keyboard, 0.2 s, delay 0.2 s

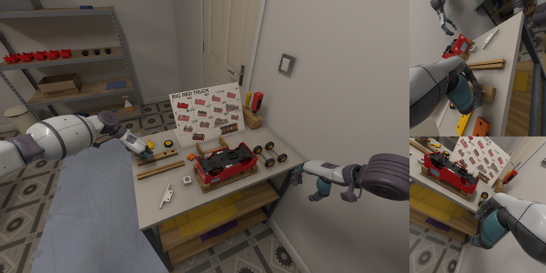R 371 544 333, 0 100 0, -33 0 94, 48, tips 21 24 153, 34 92 154, 9 92 155. L -301 638 568, 16 97 21, -92 7 38, 0, tips 24 -45 133, 27 -70 136, 9 -54 84. Base. Camera 663, 0 66 76, 100 0 0

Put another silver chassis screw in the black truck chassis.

L> z4 thumb -1 -1 0 middle 0 0 4
